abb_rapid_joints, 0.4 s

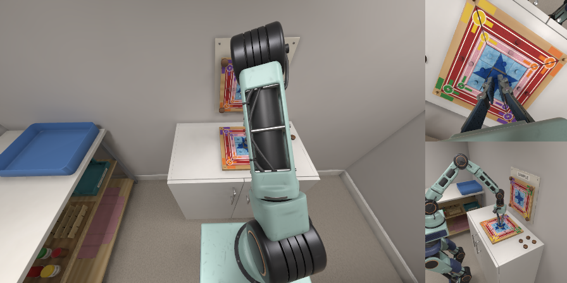R joints -12 45 -28 100 30 42 104, 532 -74 863, 0 0 -100, -71 70 0, 12. Torso joints 378. Base. Camera -3 134 1509, 63 -1 -77, -2 -100 0
MoveAbsJ [-12.0,45.4,-27.5,100.2,29.7,41.9,103.6], vmax, fine, tool0;
g_MoveTo 11.6;
Set_torso [378.1];
Set_base [0.0,0.0,0.0];

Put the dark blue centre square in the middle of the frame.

MoveAbsJ [-11.8,45.5,-27.3,100.2,29.9,41.7,103.4], vmax, fine, tool0;
g_MoveTo 0.0;
